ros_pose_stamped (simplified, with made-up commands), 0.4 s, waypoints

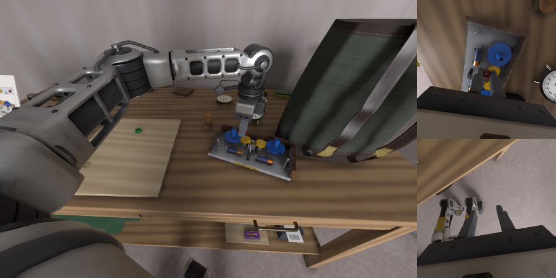R 329 -290 946, 0 0 -100, 16 -99 0, 44. L 508 112 876, 0 0 -100, 100 7 0, 17. Base. Head 27 41. Camera 115 38 1172, 67 34 -66, 45 -89 0
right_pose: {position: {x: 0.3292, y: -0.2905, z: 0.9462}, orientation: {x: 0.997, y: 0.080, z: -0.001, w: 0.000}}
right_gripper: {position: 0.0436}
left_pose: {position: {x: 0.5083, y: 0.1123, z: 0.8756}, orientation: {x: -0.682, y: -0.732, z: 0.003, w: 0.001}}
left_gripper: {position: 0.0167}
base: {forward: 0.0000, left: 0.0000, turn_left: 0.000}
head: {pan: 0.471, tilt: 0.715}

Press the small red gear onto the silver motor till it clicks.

right_pose: {position: {x: 0.3291, y: -0.2905, z: 0.9461}, orientation: {x: 0.997, y: 0.080, z: -0.002, w: 0.000}}
right_gripper: {position: 0.0441}
left_pose: {position: {x: 0.5365, y: 0.0768, z: 0.8506}, orientation: {x: -0.682, y: -0.731, z: 0.001, w: -0.003}}
left_gripper: {position: 0.0002}
head: {pan: 0.469, tilt: 0.715}
